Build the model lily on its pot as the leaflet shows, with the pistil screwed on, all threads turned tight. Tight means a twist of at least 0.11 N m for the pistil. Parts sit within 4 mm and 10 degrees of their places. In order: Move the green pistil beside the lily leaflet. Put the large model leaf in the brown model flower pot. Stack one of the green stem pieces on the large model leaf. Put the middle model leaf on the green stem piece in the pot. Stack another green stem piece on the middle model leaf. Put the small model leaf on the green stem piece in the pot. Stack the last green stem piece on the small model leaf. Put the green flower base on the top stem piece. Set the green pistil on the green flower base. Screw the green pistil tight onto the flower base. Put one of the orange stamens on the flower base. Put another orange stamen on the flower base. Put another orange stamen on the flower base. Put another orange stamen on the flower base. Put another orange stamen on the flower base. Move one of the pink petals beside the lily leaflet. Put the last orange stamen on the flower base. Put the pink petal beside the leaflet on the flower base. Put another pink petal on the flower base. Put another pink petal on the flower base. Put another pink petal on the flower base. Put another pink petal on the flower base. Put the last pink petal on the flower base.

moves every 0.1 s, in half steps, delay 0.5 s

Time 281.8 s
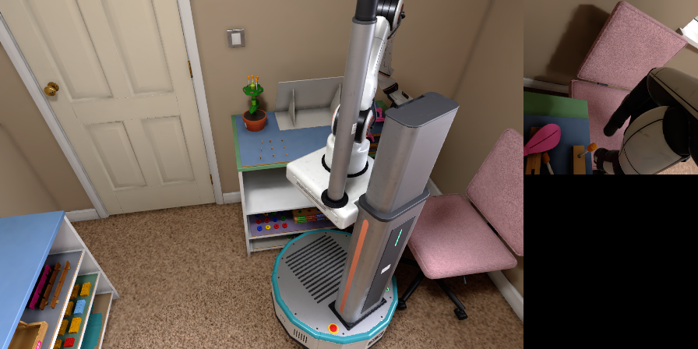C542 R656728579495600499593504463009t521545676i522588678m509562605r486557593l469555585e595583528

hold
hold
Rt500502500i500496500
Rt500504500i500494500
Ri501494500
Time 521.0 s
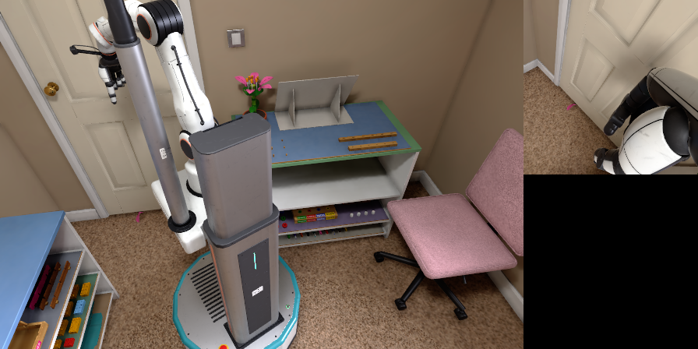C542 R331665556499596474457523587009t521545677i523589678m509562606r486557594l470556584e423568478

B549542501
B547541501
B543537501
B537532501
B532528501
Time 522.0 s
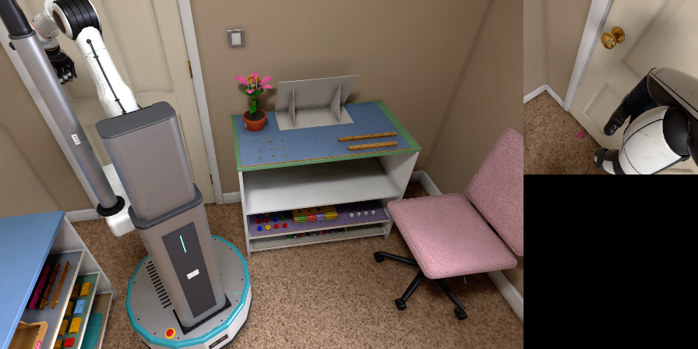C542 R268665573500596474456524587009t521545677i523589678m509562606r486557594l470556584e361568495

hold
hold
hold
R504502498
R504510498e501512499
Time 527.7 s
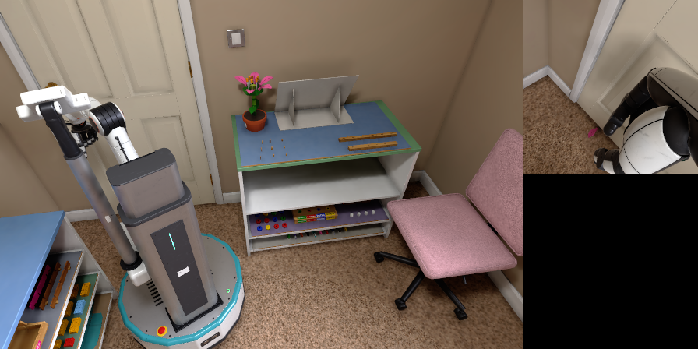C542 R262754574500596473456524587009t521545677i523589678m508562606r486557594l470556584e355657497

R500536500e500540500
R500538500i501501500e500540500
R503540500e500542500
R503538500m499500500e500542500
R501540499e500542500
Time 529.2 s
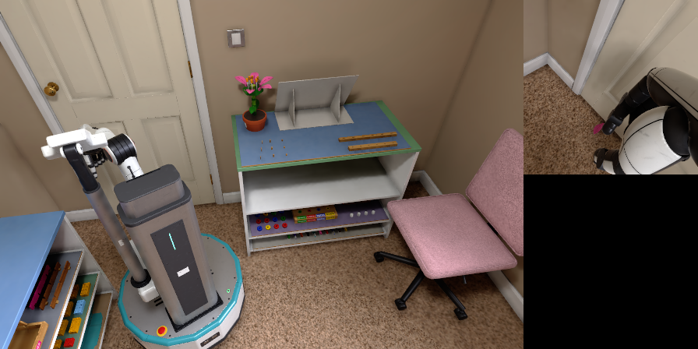C542 R262788574500596474456524587010t521545677i525589678m506562606r486557594l470556584e355691497

R500516500e501528499
R500508500e500514500
hold
hold
hold
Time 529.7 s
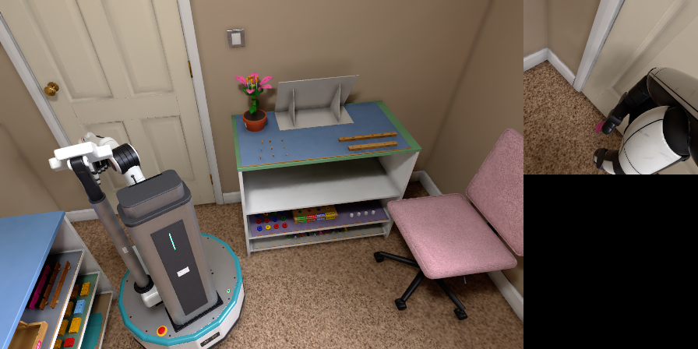C542 R262799574500596473456524587009t521545677i527589678m506562606r486557594l470556584e355702497

hold
R505512510492508509500
R509528519481516518500
R511552529473522527500
R512568535469528531500
R514578535470530533500i499500500
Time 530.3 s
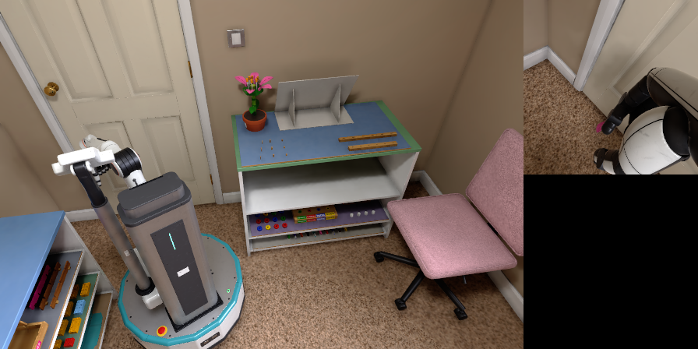C542 R262801574500596474456524587009t521545677i527589678m506562606r486557594l470556584e355704497

R514576535473532532500
R514574532479532529500
R513572528484532526500
R513572525490532523500
R511568524494530519500
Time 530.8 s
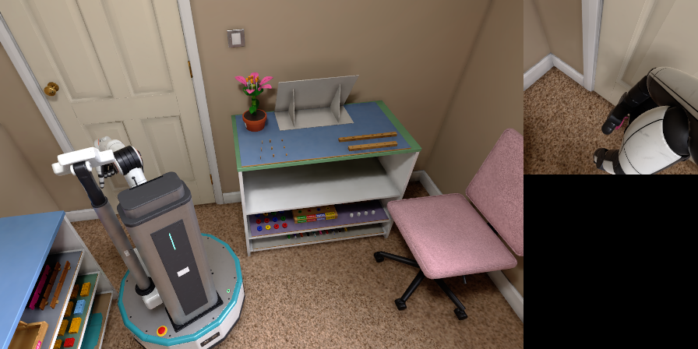C542 R262811579478588458465534588009t522545677i527589678m506562606r486557594l470556584e354706503

R511564521496528513500
R509566519498530509500m499500500
R508564518497532506500i501501500
R507568519494536503500
R507578522491542498500
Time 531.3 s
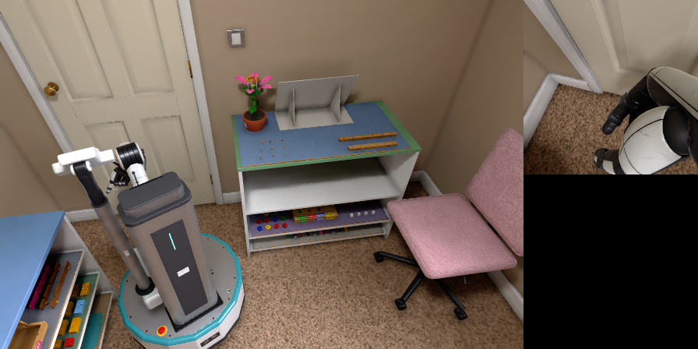C542 R263830587445569453480544588009t522545677i526589678m506562606r486557594l470556584e352711516

R507588525488544492500
R504596528484548488500
R503598530482548487500
R503594530484546488500m499499499
R503588527488544489500
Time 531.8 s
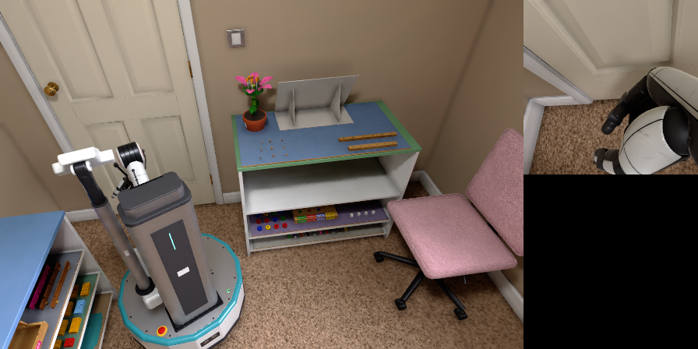C542 R265850594427562470505548588010t522545677i527589678m505562606r486557594l470556584e346718526

R501574523491536489500
R498558517497528492500i501500501m499500500
R498546517498524493500
R501544514500522494500i501500500
R500556518501526493500m499500500
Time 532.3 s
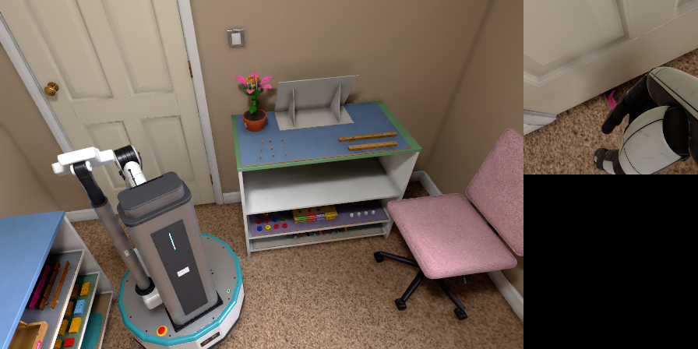C542 R266876603425566491543558569009t522545677i527589678m505562606r486557594l470556584e334731536

R500578524503534494500
R500596527501538493500
R500594527501538493500
R500580518500532494500i500501500m499500500
R501558511498524496500
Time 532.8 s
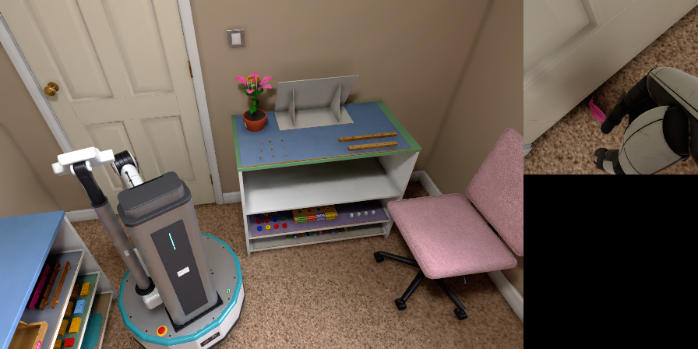C542 R267892608430571507562557554009t522545677i529589679m504562605r486557594l470556584e325743540

R499532507498516496500i501501500m499500500
R499512501m499500500
hold
Rm498500500
Ri501500500
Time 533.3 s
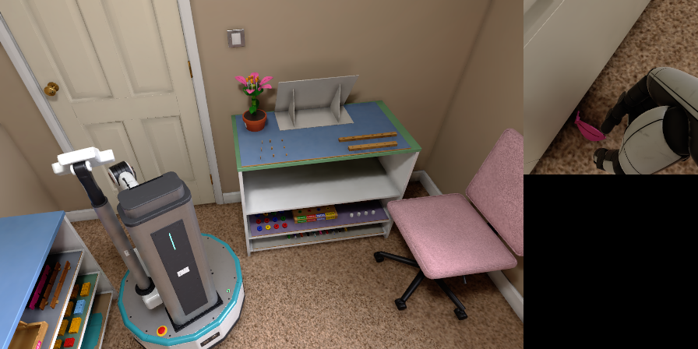C542 R267916616439575527579553532009t522545677i529589678m503562606r486557594l470556584e315764544

hold
hold
R499498501
hold
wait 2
R499516510
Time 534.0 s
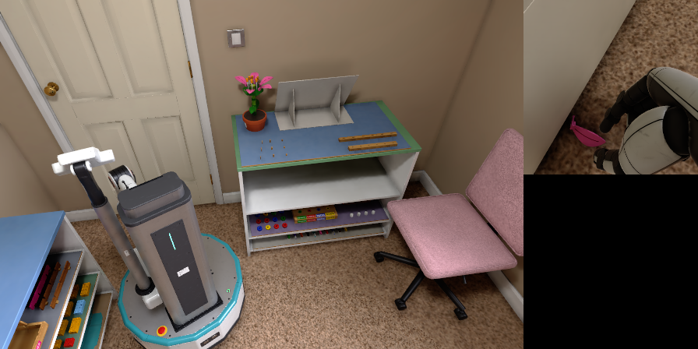C542 R267919616442576530581552527009t522545677i531589678m501562606r486558594l470556584e314766544

R500536518500500503500r499499499
R501546520
R498542520
R498540520500500503500
R500538518
R501524511
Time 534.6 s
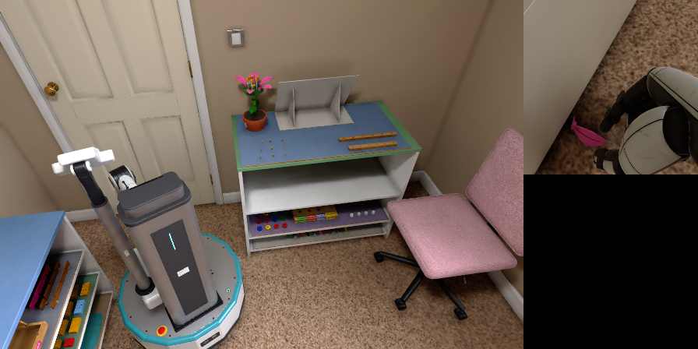C542 R267920617442576530581552528009t522545677i531589678m501562606r486558594l470556584e314768545

R499506504500500500500
hold
hold
hold
hold
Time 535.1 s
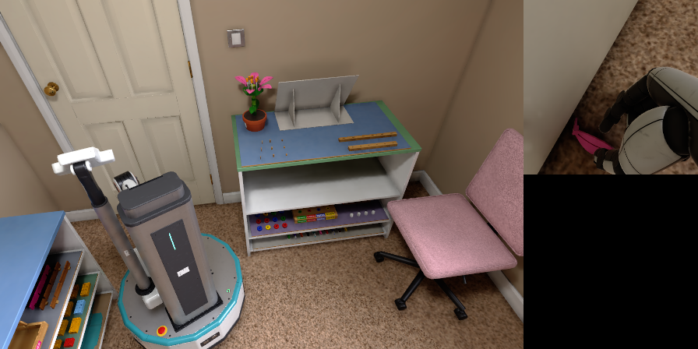C542 R266933623440575529580553528009t522545677i531589678m501562606r485557594l469556584e315782548

R496506502t500502500i498501500
R490516505503500500500
R489518506
R490514505
R492510503
R494508503i499504500
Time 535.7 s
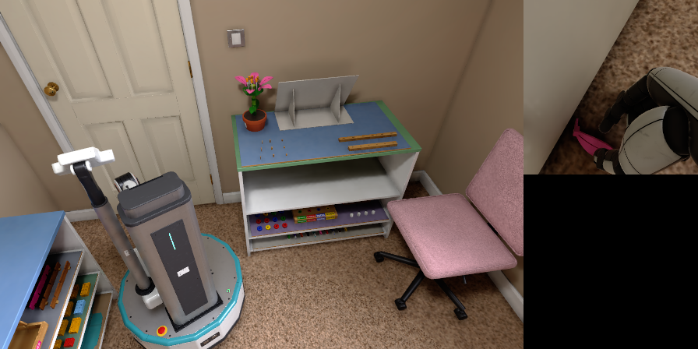C542 R266934623440575529580553527009t522545677i531589678m501562606r485557594l469556584e315782548

R497504503t500504499i499502499m500500499r500500499l501500499
Rt499500500i499503500m499500500r501500500l501500500
Ri499496500m499500500
Rt500501499i499505500
Rt501504499i500501499m500500496r500501496l500500497
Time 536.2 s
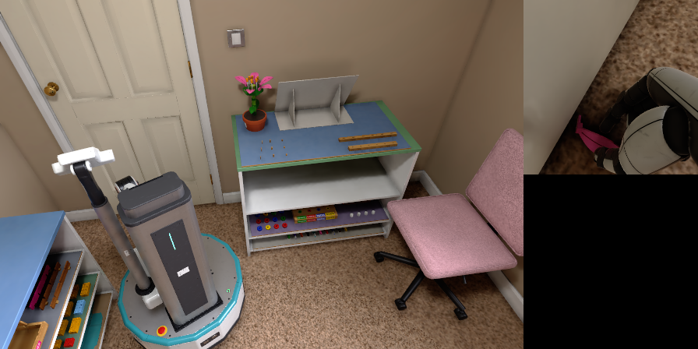C542 R263938624440575530580553528007t522547677i530589678m501562605r485557594l469556584e314789548

Rm500499495r499500496l501500496
Rm500499495r499500496
Rm500499495r499501496l501501496
Ri499500500r500501496
Rm500500496r500501496l501501497
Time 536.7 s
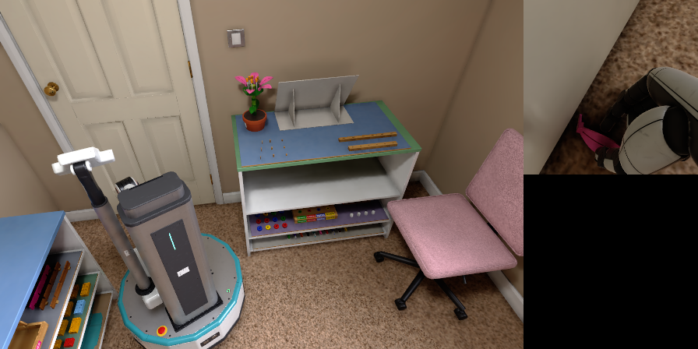C542 R263939625440575530580553528007t522549676i531593678m501562604r486557593l470556583e314789548

Ri498500500m499501497r500501497l500501498
Ri497500500
Ri497499500m499502498r500501499
Ri497499500r500501499
Rm500501499
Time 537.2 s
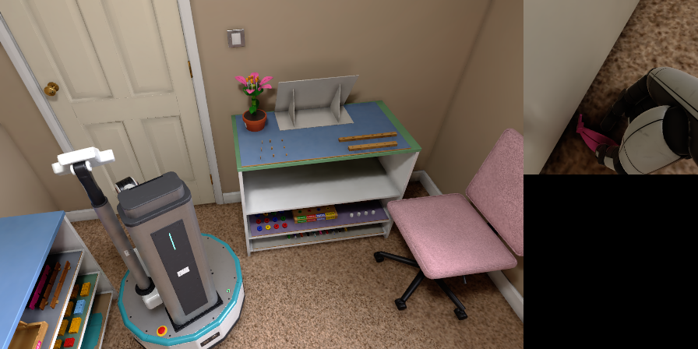C542 R263939625440575530580553528004t522551676i530593677m502561597r485558586l470557577e314789548

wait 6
R507488495t500495500i499500500l501500500
R512476492i500499500m499500501
R515468492t499489501i499505501m499500502r500499502l501499502
R519468491t499478501i498515501m499500506r500501505l501498504
R521466489t500472501i501522501m499499509r500501506l500499504
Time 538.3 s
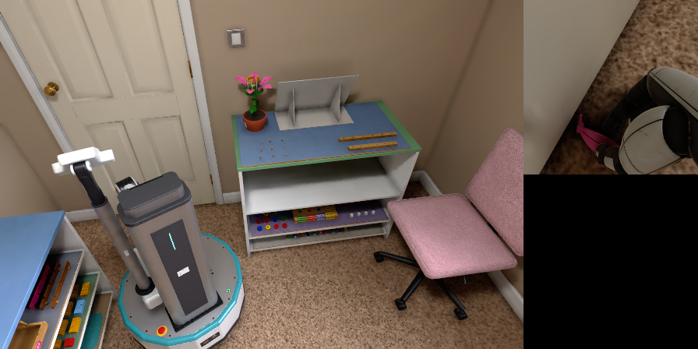C542 R263939625440575530580553528005t522551676i526593677m502562594r485559584l469558576e314789548

R519464491t500477500i500517500m499499506r500500505
R519464491r500500503l501500502
R519468491t500501500i499497500m500500503r500499502l501500502
R511480494t500499500i499500500r500499502l501500502
Rt500498500i498501500l501500502
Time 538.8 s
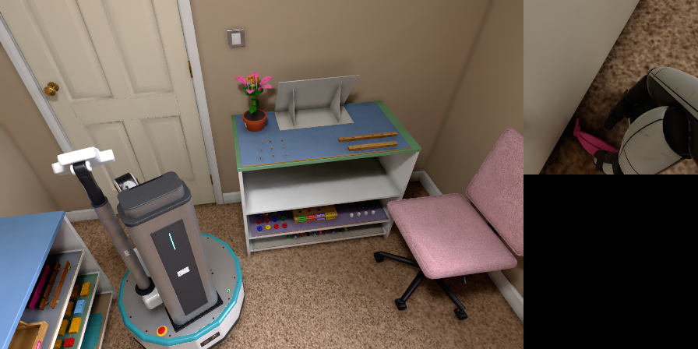C542 R267932623440574530580553528029t521533677i526605679m501562598r485559587l469556579e315779548

Rm500500502r500499501
Ri497501500l501499502
R501498499i499500500
Rm500501501
Ri499499500r499500500
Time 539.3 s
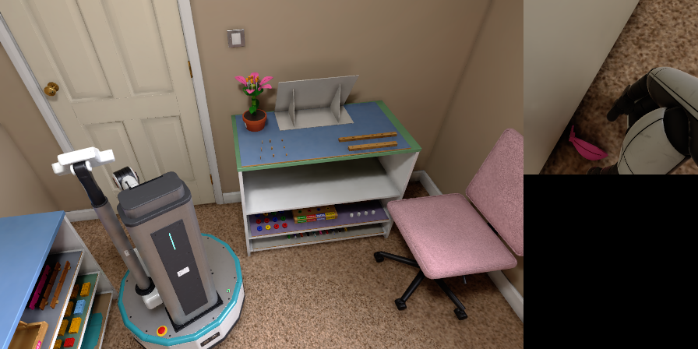C542 R271925621440574530580553528050t521518677i526616679m501561604r485558593l469556583e316771548

hold
Rm499500501
Rt500497500i500504500m499500505
Rt500487501i503514501m500505528
Rt500478501i505518501m501531557
Rt501477499i505520499m504572564
Rt500483497i504505500m499583544
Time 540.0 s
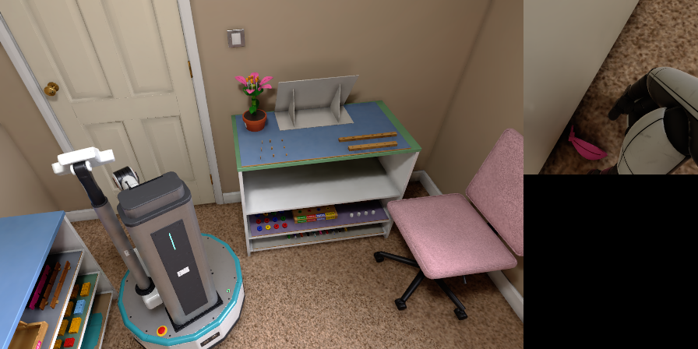C542 R271925621440574530580553528053t521515677i524619679m501561605r484557594l469555585e316771548

Ri504507498m497555513
Rt500496499m500524500
Rm502508499
hold
Rm502501500
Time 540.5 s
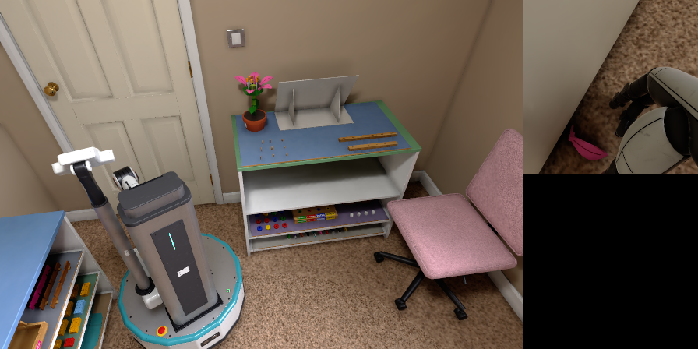C542 R271925621440574530580553528125t521488676i532645678m504626678r484557594l469555585e316771548

Rm502500500
Ri498506498m501491500
Ri494506498m499454492
Ri491505498m499423461
Ri491502498m501431436
Ri494501499m494464445
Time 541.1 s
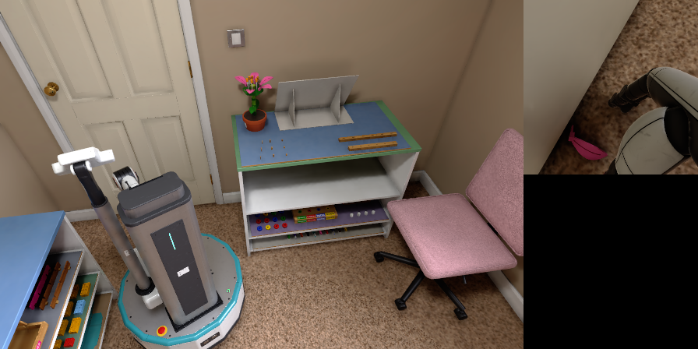C542 R271925621440574530580553528136t521484675i534643679m507649678r484557594l469555585e316771548

Rm497483469
Ri498504499m500497491
Ri498501500m501500494
Rm501500495
Rm501500497
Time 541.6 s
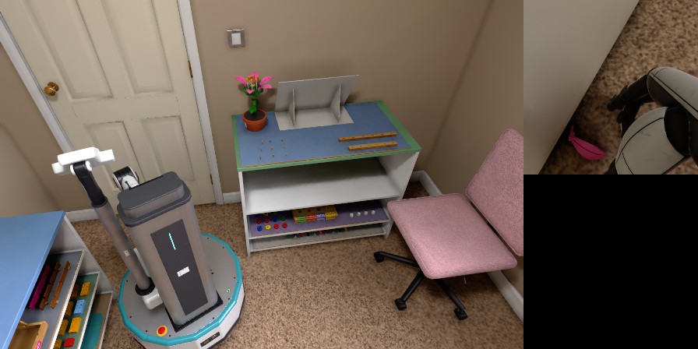C542 R271925621440574530580553528099t521485675i526645678m506565618r484557594l469555585e316771548

Rt500502501i499498501m501500499
Rt500504501i499497501
Rt500505501i500496501
Rt500505501i500496501
Rt500504501i500495501m501500498r500500498l501500499
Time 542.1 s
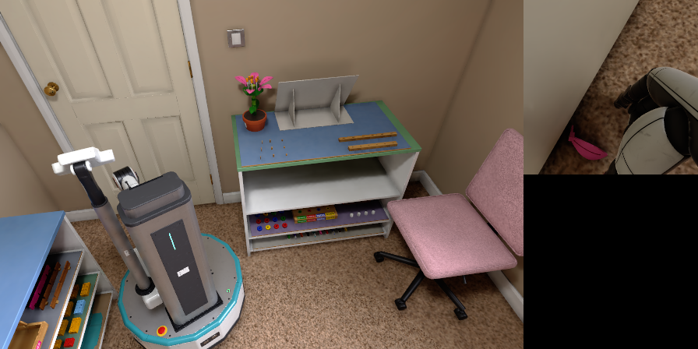C542 R271925621440574530580553528099t521485675i522647677m507562606r484557594l469555585e316771548

Rt500501500i500499500m501500500r501500500l501500500
Rt500499500i500499500
Rt500502501i500496501m500499498r500500497l501501498
Rt500503501m500500495r499500496l501501496
Rm500500495r499500496
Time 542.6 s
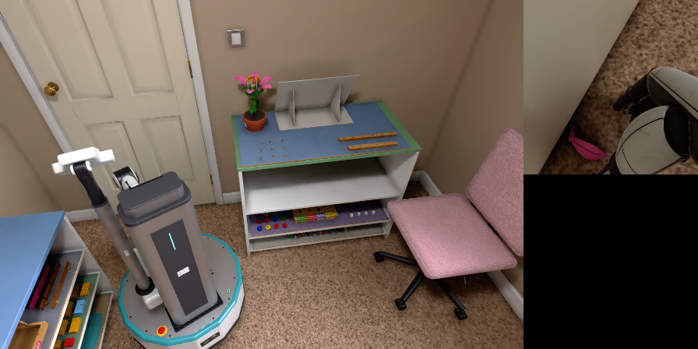C542 R271925621440574530580553528090t521490677i522641678m508562605r484557594l469555585e316771548

Rm500500495r500501496l501501496
Rm500500496r500501496
Rt500497499i500505499m500500506r500500505l501499505
Rt500499500i500501500m500500506r500499505l501499505
Rt500501500i500499500m500500501r499500500l501500500
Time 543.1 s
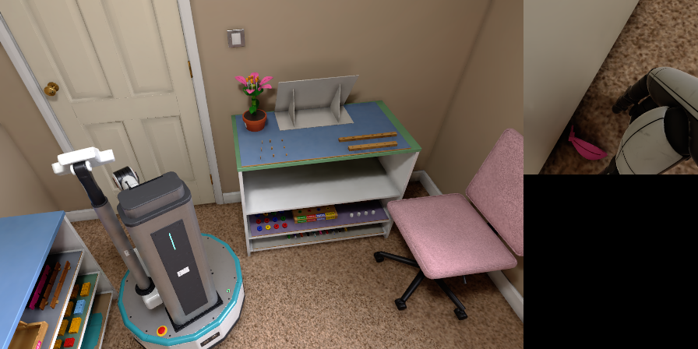C542 R271925621440574530580553528084t522494678i522636680m509562600r484557590l469556581e316771548

Rm500500495
Rr500500496l501501496
Rm500500496r500501496l501501497
Ri500499500m500500496r500501496l501501497
Rt500496499i500504499m500500508r500500506l501498506
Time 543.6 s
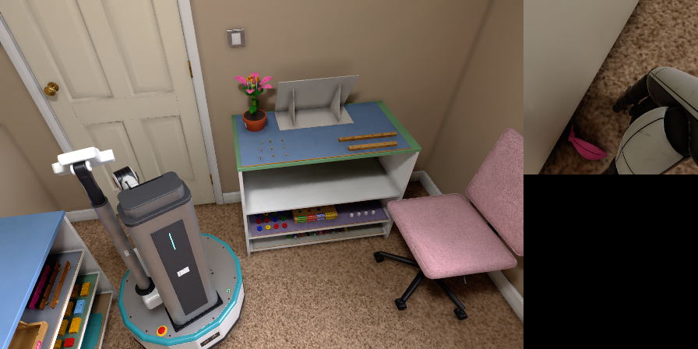C542 R271925621440574530580553528086t521492678i522637679m509562603r485557592l469556583e316771548

Rt500501500i500501500m500500507r500500505l501498505
Rt500498499i500502499m500500508r500500506l501499506
Ri500501500m500500502
Rt500502500i500498500m500500499r499500499l501500499
Rt500501500i500501500m500500501r499500500l501500500
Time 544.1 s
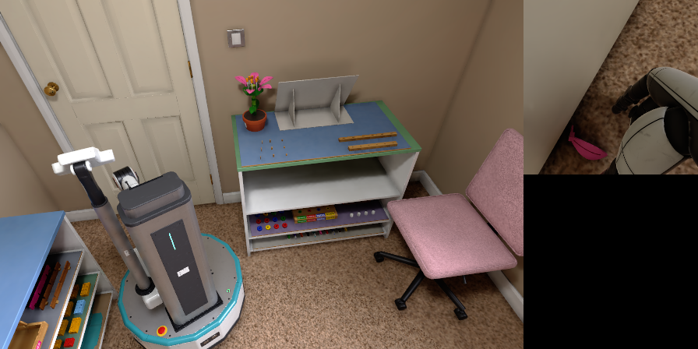C542 R271925621440574530580553528084t521494678i522636679m509561598r485557588l469557579e316771548

Rt500503501i500498500m500500499r500500499l501500499
Rt500500499i500501499m500500501r500500501l501500501
Rt500501500i499500500
Rt500503500i500498500m500500496r500501497l501501498
Rt499500500i500500499m500500501r499500501l501500501
Rt500501499i500500499r500500501
Rt500501500i500501500m500500503
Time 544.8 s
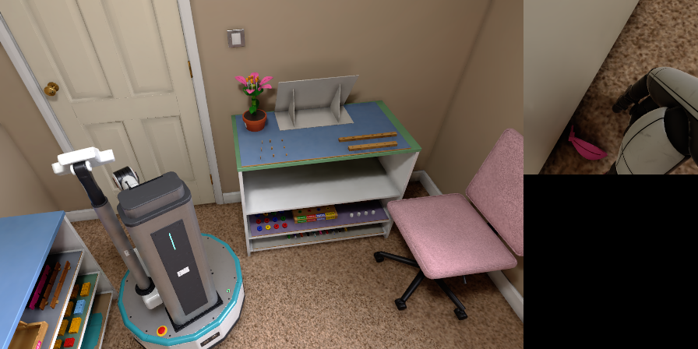C542 R271925621440574530580553528083t522495677i522637679m509562605r485557593l469555584e316771548

Rt500505500i500495501m500500497r500500497l501500498
Rt500501500i500498500m500501500r499500500l501500500
Rt500501500i500499500m500500501r500500501
Rt500501500i500501500r500500501
Rt500505501i500496501m500500497r500500497l501501498
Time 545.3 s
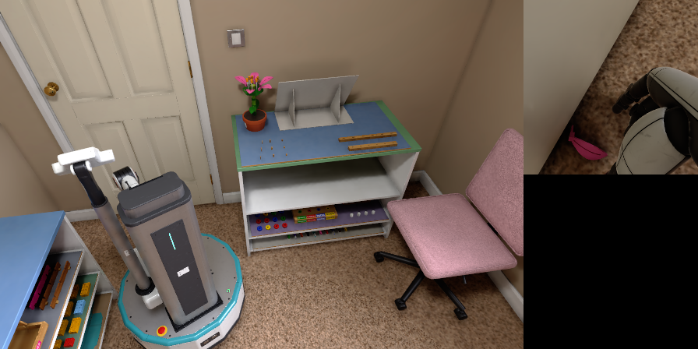C542 R271925621440574530580553528081t521497677i521637678m509561605r484557594l469555585e316771548

Rt500499500i500501500m500501500r499500500l501500500
Rt500502500i500497500m500500499r500500499l501500499
Rt500502500m500500496r500501496l501500497
Rr500500496
Rt500499499i500501499m500500503r500500502l501500502
